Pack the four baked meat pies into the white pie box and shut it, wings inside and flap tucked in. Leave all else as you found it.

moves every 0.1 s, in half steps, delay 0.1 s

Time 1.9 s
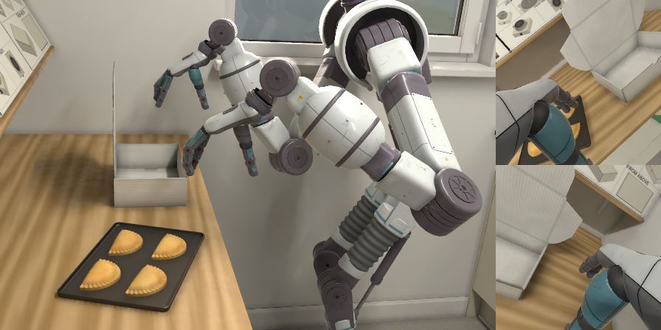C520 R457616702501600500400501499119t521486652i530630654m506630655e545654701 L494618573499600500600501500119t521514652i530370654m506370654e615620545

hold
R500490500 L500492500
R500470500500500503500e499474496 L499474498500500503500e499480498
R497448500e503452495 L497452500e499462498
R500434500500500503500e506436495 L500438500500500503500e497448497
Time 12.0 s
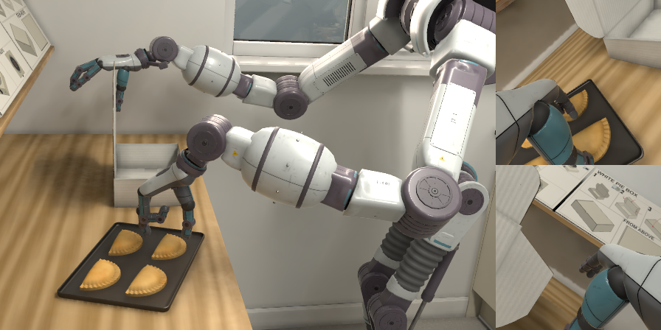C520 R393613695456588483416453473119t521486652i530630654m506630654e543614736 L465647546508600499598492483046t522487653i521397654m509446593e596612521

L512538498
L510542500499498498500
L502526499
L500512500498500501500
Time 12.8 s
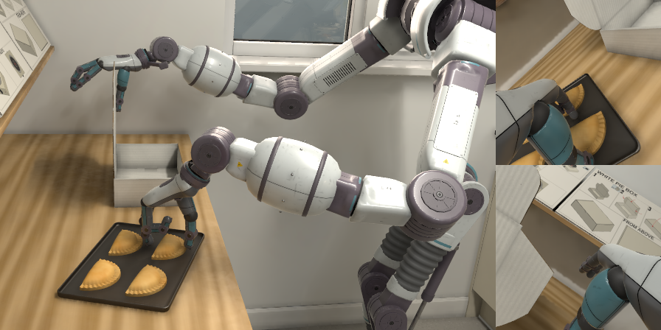C520 R393613696456588483416453473119t521486652i530630654m506630654e543614736 L467653546506600498598494484045t522487653i522398654m509446593e599614521

L500506500t500494500i500506500
Lt500491500i500509500
Lt500489500i501512500
Lt499489500i501512500
Lt499491500i501511500
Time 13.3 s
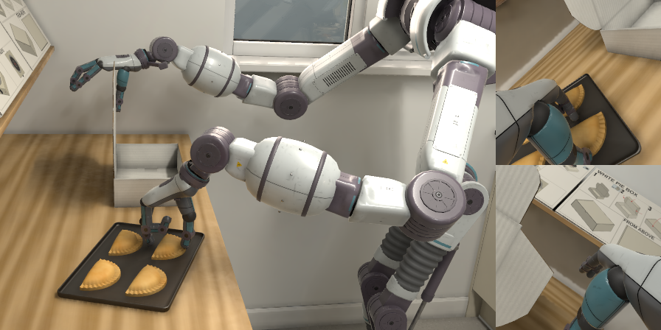C520 R393613696456588483416453473119t521486652i530630654m506630654e543614736 L466653546506600498598493484031t522477653i522406655m509446593e599614521

Lt500499500i500503500m500500499
Lt501495499i501506499m500500497
Lt501491498i501511498m500501496
L502506499500500497500m500500496
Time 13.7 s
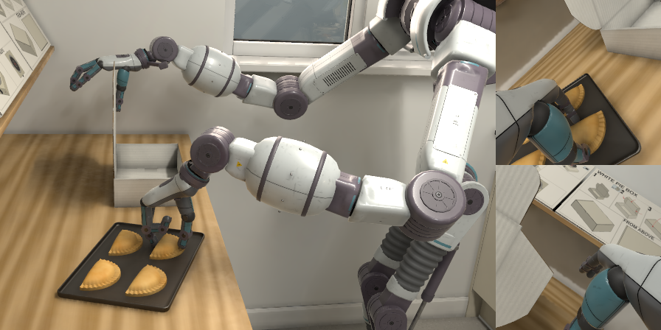C520 R393613696456588483416453473119t521486652i530630654m506630654e543614736 L466653546507600498598493484025t521473653i522411654m509446591e598613521

Lt501488498i502512498m500500496
Li502512498m500500496
Lm500500496
Lt500488498i501511498m500500496
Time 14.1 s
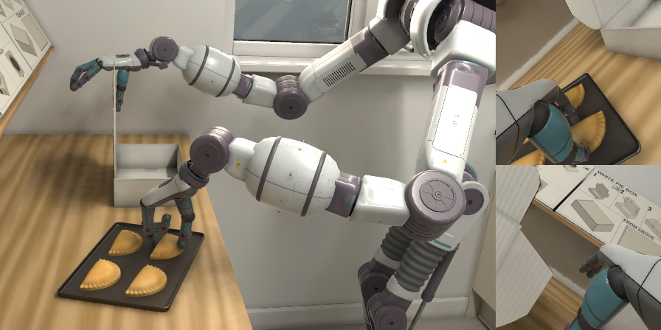C520 R393613696456588483416453473119t521486652i530630654m506630654e543614736 L466653546507600498598493484021t522471653i523413654m509446586e598613521

hold
Lt501488498i502511498m500500496
hold
L501502502t501491498i501509499m500499497
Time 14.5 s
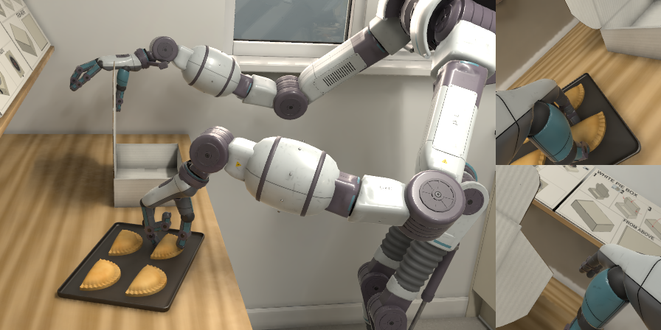C520 R393613696456588483416453473119t521486652i530630654m506630654e543614736 L467653546507600498598492484019t521470653i523414654m509446581e598613521

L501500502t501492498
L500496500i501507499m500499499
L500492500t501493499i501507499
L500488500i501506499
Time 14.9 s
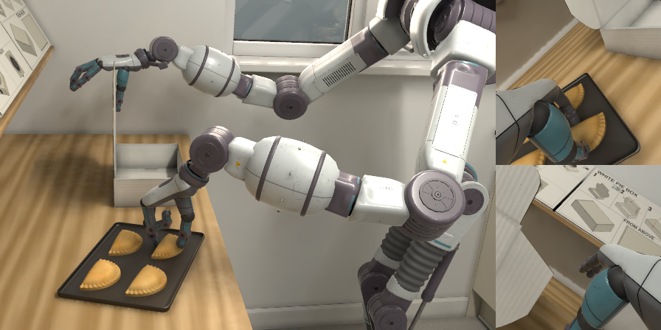C520 R393613695456588483416453473119t521486652i530630654m506630654e542614736 L467653546508600498598492484019t522469653i523415654m509445579e598613521

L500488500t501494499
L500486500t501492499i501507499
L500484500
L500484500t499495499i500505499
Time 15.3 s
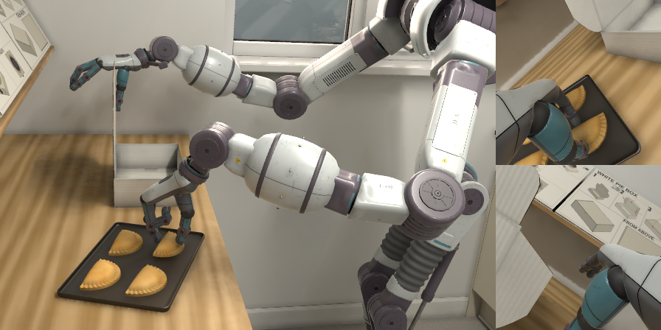C520 R393613695456588483416453473119t521486652i530630654m506630654e542614736 L467650546508600498598492484011t523464652i524421654m509445579e598612520

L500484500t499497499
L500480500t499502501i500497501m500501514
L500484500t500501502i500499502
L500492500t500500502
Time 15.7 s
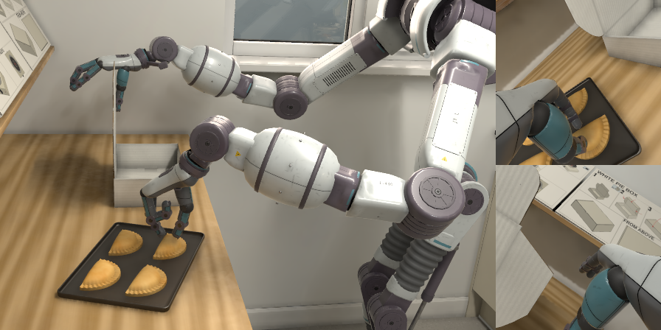C520 R393613695456588483416453473119t521486652i530630654m506630654e542614736 L467646546508600498598492484008t522462652i524422654m509446586e597611520

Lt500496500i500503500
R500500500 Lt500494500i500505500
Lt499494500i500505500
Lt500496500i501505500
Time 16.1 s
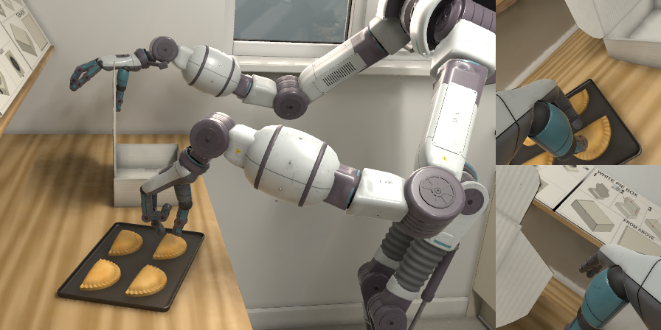C520 R393613695456588483416453473119t521486652i530630654m506630654e542614736 L467645546508600498598492484002t522458653i524425655m509446593e597611520

Lt500498500
L501498502t500505500i499495500
L504496502t500509500i499491500
Lt500512500i498488500
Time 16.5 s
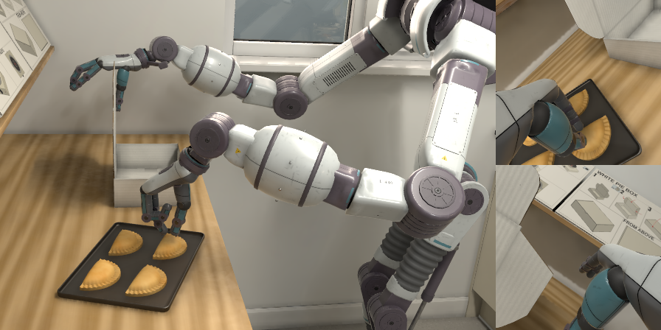C520 R393613695456588483416453473119t521486652i530630654m506630654e542614736 L467645546508600498598492484002t521458653i524426655m509446593e597611520

L503498500t500512500i499489500
Lt500512500i498489500
Lt500511500i499489500
Lt500511500i499489500
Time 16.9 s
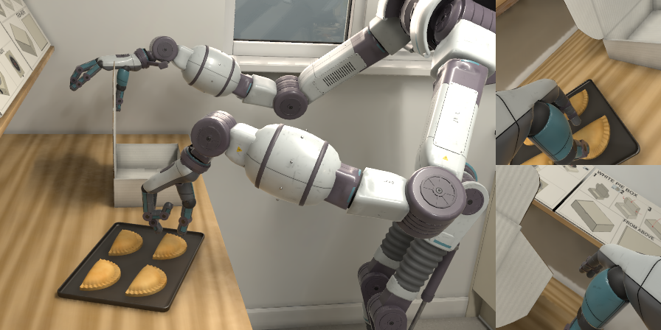C520 R393613695456588483416453473119t521486652i530630654m506630654e542614736 L467645546508600498598492484024t521472653i522411655m509446593e597611519

Lt500511500i499489500
Lt500510500i499491500
Li500494500
hold
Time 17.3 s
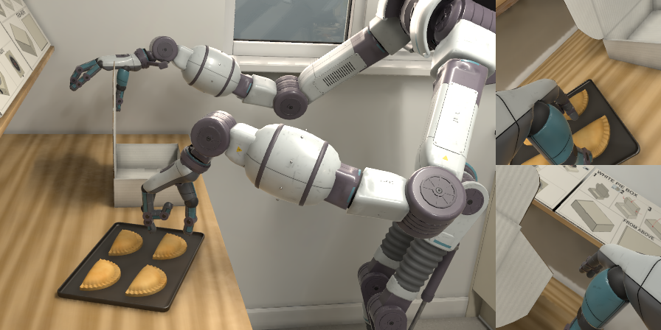C520 R393613695456588483416453473119t521486652i530630654m506630654e542614736 L467645546508600498598492484043t521485653i521398655m509446593e597611519

hold
hold
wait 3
L500524503500496500500
L500546503
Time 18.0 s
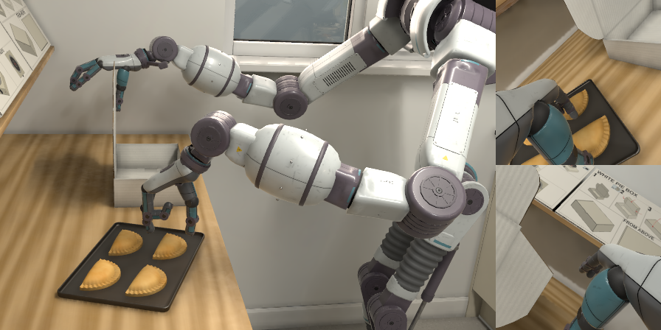C520 R393613695456588483416453473119t521486652i530630654m506630654e542614736 L467646546508600498599492485046t521487653i521397655m509446593e597611520

L503548503500496500500
L500530500
L500514500
hold
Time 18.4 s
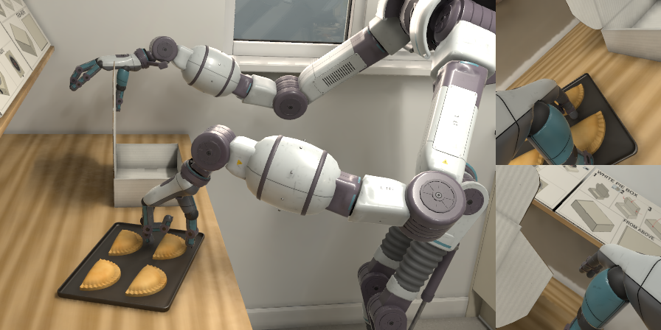C520 R393613695456588483416453473119t521486652i530630654m506630654e542614736 L467652547507600499599492486045t521487653i521397655m509446593e599614521

hold
hold
Lt500497500i500501500
Lt500493500i500504500
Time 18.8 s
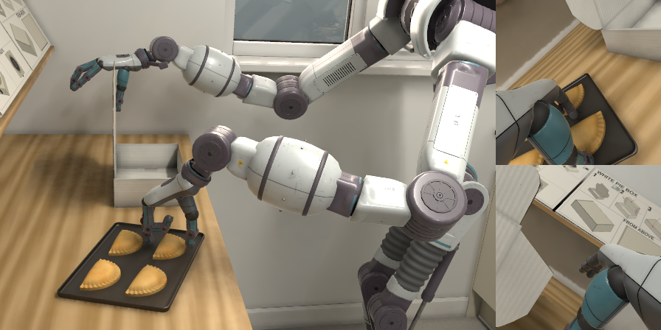C520 R393613696456588483416453473119t521486652i530630654m506630654e543614736 L467653547507600499599493486045t521487653i521397655m509446593e599614521

Lt500490500i500508500
Lt500489500i500511500
Lt500490500i501512500
Lt500492500i501511500
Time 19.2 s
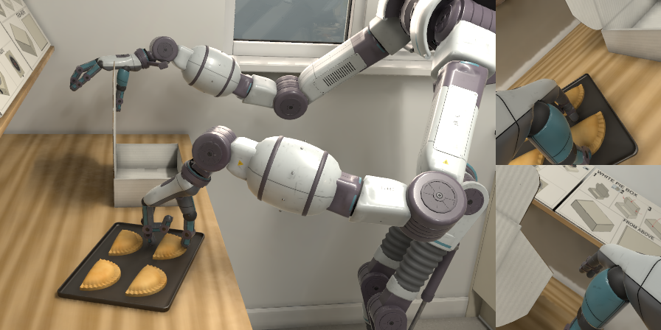C520 R393613696456588483416453473119t521486652i530630654m506630654e543614736 L467653547507600499599493486029t521475654i521406655m509446593e599614521

Lt500503500i501506500
Li500502500
Lt501496499i501506499m500500499
Lt501488498i502511498m500500496
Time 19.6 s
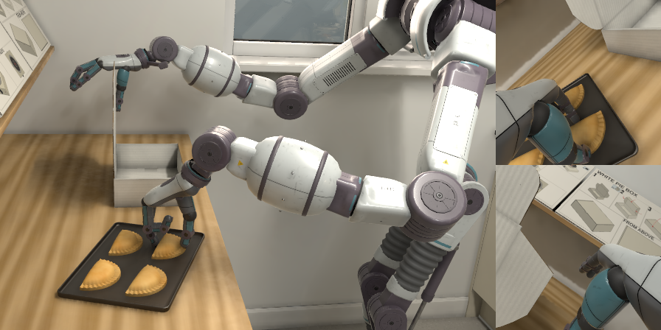C520 R393613696456588483416453473119t521486652i530630654m506630654e543614736 L467653547507600499599493486027t521475653i522410655m509446593e599614521

Lt501485497i502514497
Lm500500496
Lm500500496
Lt501488498m500500496
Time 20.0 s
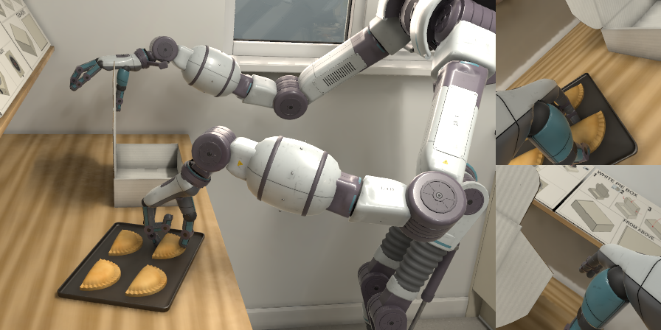C520 R393613695456588483416453473119t521486652i530630654m506630654e542614736 L467653547507600499599492486022t521472653i522413654m509445587e599614521

Lm500500496
Lt501488498m500500496
hold
Li501509499m500500496
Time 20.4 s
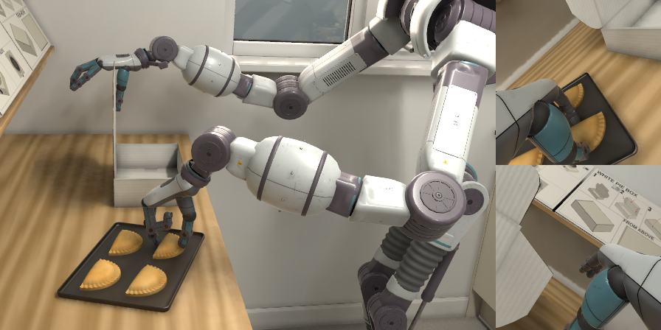C520 R393613695456588483416453473119t521486652i530630654m506630654e542614736 L467653547508600499599492486020t521470653i523415654m509445582e599614521

L500500500t501491498i501508499
L500496500i501507499m500499497
L500494500t501492499i501506499
L500490500t501493499
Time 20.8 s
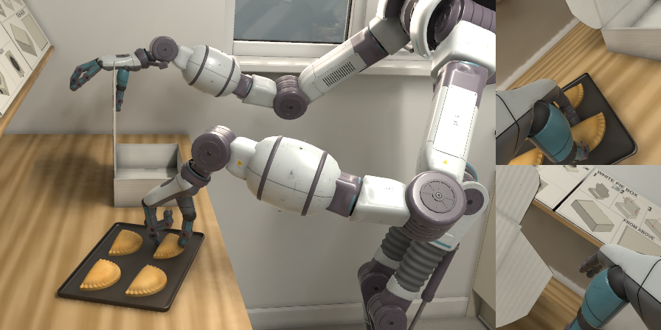C520 R393613695456588483416453473119t521486652i530630654m506630654e542614736 L467652547508600499599492486019t522469653i523415654m509445579e599614521

L500488500t501494499i501505499
L500488500t501493499i501507499
L500486500
L502484499
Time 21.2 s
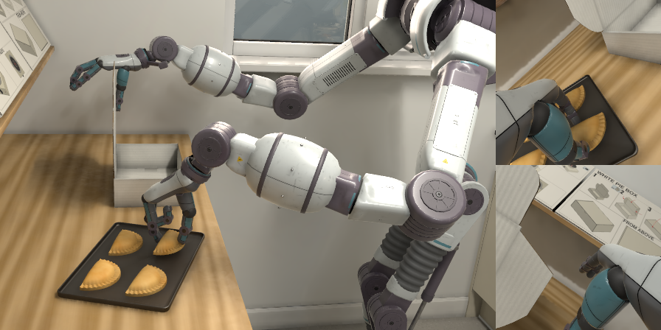C520 R393613695456588483416453473119t521486652i530630654m506630654e542614736 L467650547508600499599492486019t522469653i523416654m509444578e598613521

L500482497i500506499
L500482500
L500480500
L500480500
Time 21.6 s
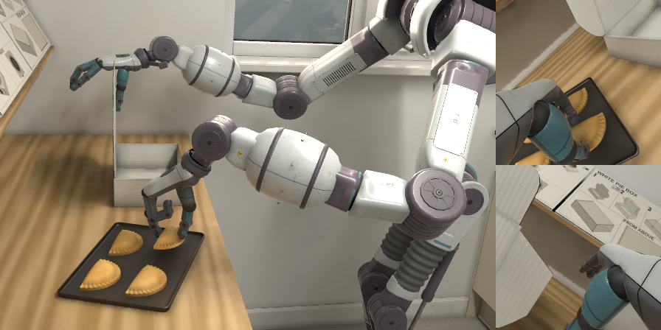C520 R393613695456588483416453473119t521486652i530630654m506630654e542614736 L467646547508600499599492486019t522469653i523416654m509444578e598612520

L500486500
hold
hold
hold
L487488531500502500500
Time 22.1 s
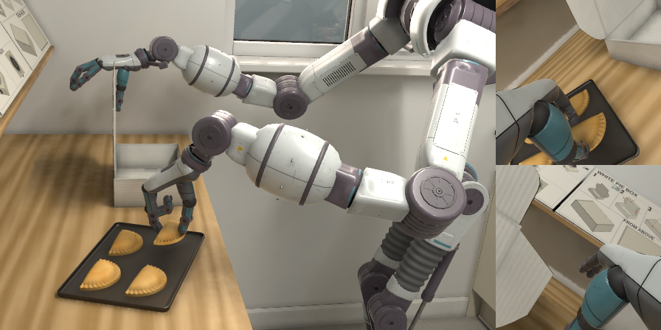C520 R393613695456588483416453473119t521486652i530630654m506630654e542614736 L467644547508600499599492486019t522469653i523416654m509444578e597611520

L474474563501504502500
L463466591500506503500
L460468600500506503500
L460470607500508503500
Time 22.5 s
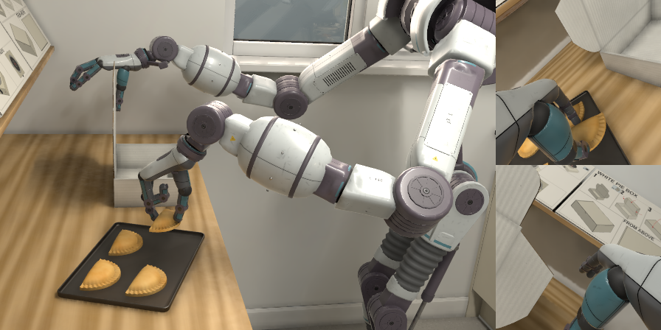C520 R393613695456588483416453473119t521486652i530630654m506630654e542614736 L462640560507600499598493483019t522469653i523416654m509444578e587613526

L460470607501508504500
L463472607501508504500
L466476607503508503500
L470480596503506503500
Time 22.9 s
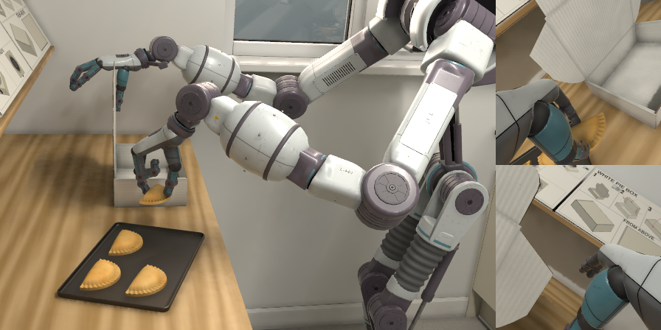C520 R393613695456588483416453473119t521486652i530630654m506630654e542614736 L454634582504600499597496478019t522469653i523416654m509444578e575615537

L474484585500506503500
L474486585500506503500
L472488592501506504500
L471490591503506503500
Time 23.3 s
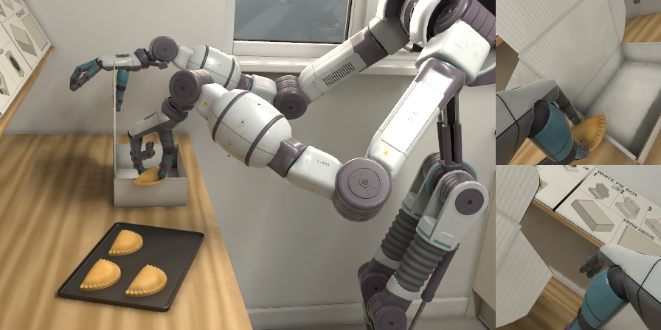C520 R393613695456588483416453473119t521486652i530630654m506630654e542614736 L448631600503600499596497474019t522469653i523416654m509444578e565616547

L472494587501506502500
L472494592500506503500
L467498602501506504500
L465500606503506503500
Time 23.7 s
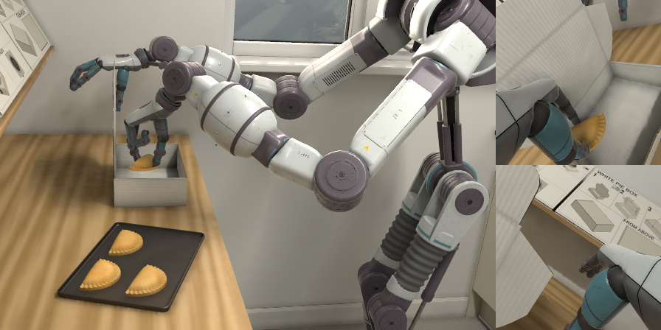C520 R393613695456588483416453473119t521486652i530630654m506630654e542614736 L442629619501600499595499470019t522469653i523416654m509444578e556616560

L465502600501506502500
L469502592500506503500
L469504582501506504500
L473506571
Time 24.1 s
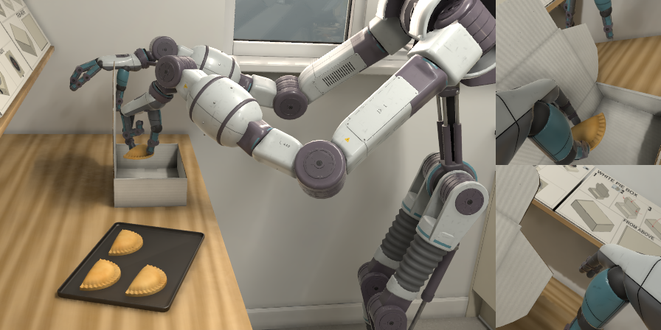C520 R393613696456588483416453473119t521486652i530630654m506630654e542614736 L434630639500600500594500466019t522469653i523416654m509444578e548615574

L477504560501504502500
L486502537
hold
hold
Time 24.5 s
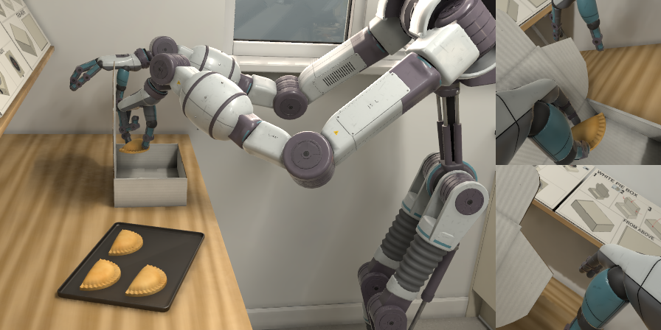C520 R393613696456588483416453473119t521486652i530630654m506630654e542614736 L430631650500600500593500463019t522469653i523416654m509444578e545613580

hold
hold
hold
L501524502500494503500
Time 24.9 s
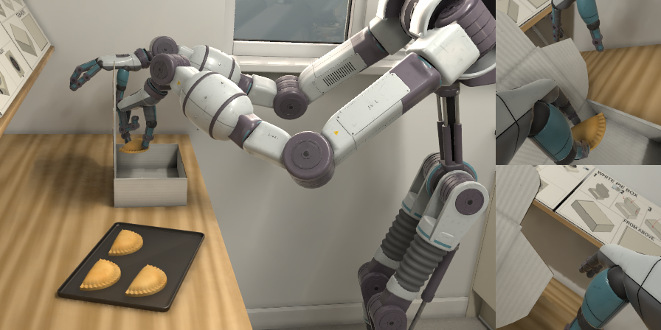C520 R393613695456588483416453473119t521486652i530630654m506630654e542614736 L430631649499600501593501463019t522469653i523416654m509444578e545614580

L503548500501492504500
L504570499501494502500
L502570499
L500564500
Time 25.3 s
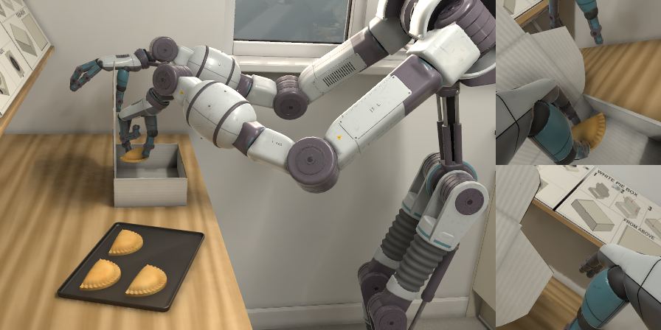C520 R393613695456588483416453473119t521486652i530630654m506630654e542614736 L431641649498600501594502467019t522469653i523416654m509444578e549619581

L501554502
L500536500
L500526500
L502516499
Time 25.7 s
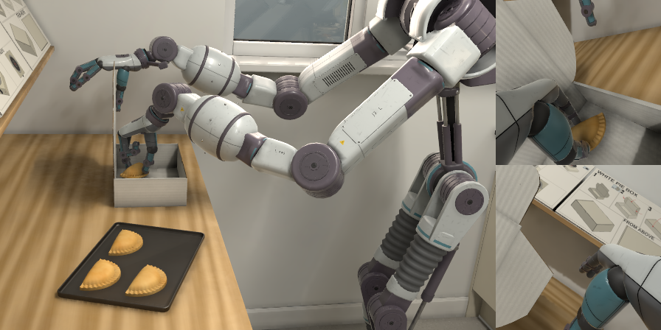C520 R393613696456588483416453473119t521486652i530630654m506630654e542614736 L430651650498600501594502467019t522469653i523416654m509444578e551621581

hold
hold
hold
Lt500496499i500503499
Lt500501500i500501500
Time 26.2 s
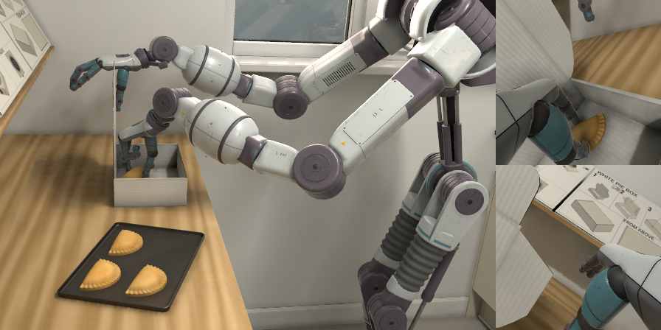C520 R393613695456588483416453473119t521486652i530630654m506630654e542614736 L431652649498600501594503467019t522469653i523416654m509444578e552621581

Li500499500
Lt500501500
Lt500501500i500499500
Lt500504500i499496500m500501505
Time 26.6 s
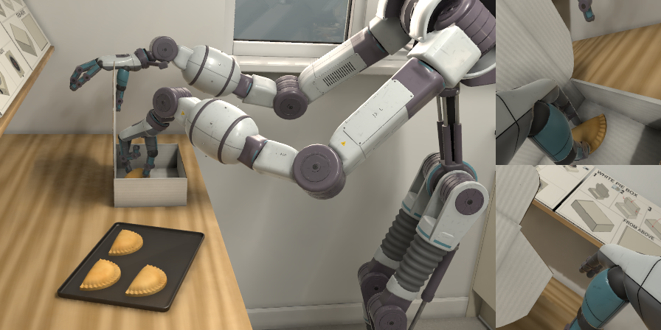C520 R393613695456588483416453473119t521486652i530630654m506630654e542614736 L431652649498600501594503467020t522470653i523415654m509444578e552621581

Lt500507500i499492500m500500507
Lt500510500i499489500m500500507
Lt500511500i499489500m500500508
Lt500511500i500490500m500500507
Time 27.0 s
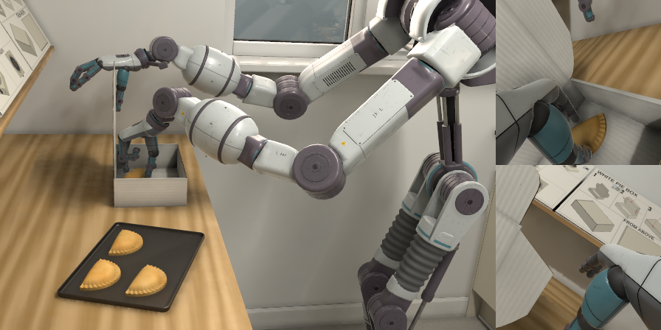C520 R393613695456588483416453473119t521486652i530630654m506630654e542614736 L431652649498600501594503467036t522480653i521403655m509445587e552621581

Lt500507500m500501505
hold
Lm500500501
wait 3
L500482500
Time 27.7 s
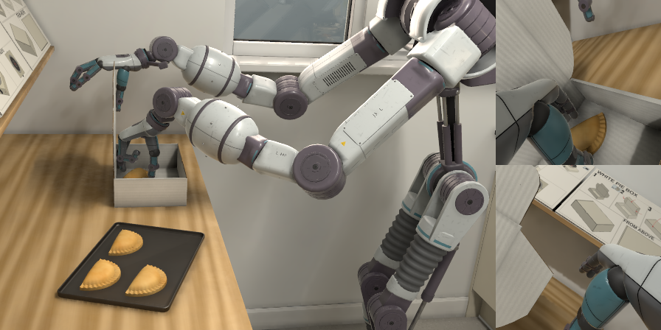C520 R393613695456588483416453473119t521486652i530630654m506630654e542614736 L431652649498600501594503467046t522487653i522397655m509445592e552621581

L500452500
L502420496
L505402491
L512416467e488476466
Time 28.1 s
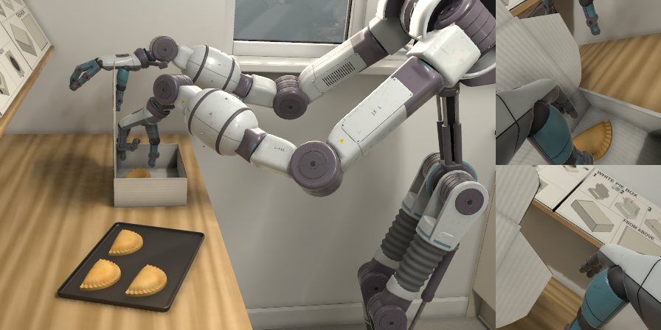C520 R393613696456588483416453473119t521486652i530630654m506630654e542614736 L431639649497600501594503467046t522487653i522397655m509445593e549618580

L521446431499498498500
L530482401
L534498390
L533500388500498497500
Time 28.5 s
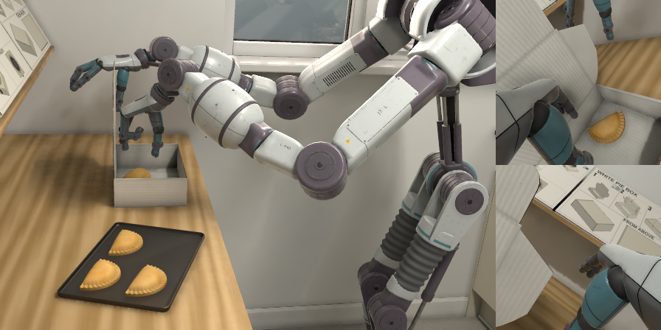C520 R393613695456588483416453473119t521486652i530630654m506630654e543614736 L437631632497600500595503468046t522487653i522397655m509445593e554617566

L533502388
L530504391499498496500
L529508389
L525506397500498497500
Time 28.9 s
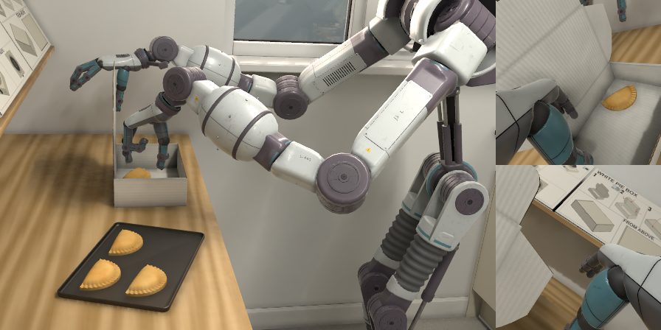C520 R393613696456588483416453473119t521486652i530630654m506630654e543614736 L443632609499600500595501469046t522487653i522397655m509445593e563617551

L519508410500498497500
L518506414500498497500
L518510405499498496500
L520510394
